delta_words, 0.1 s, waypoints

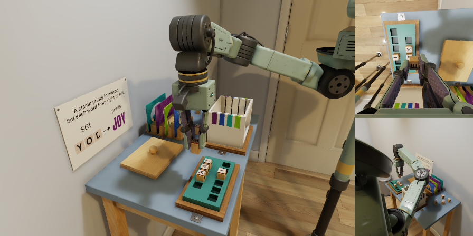R 36 289 469, 4 100 -1, -89 4 45, 19. Base. Camera 420, -1 44 90, 100 3 0

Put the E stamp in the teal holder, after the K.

R down 45 near 40 tipnear 1 ccw 2 close 4 B500500500
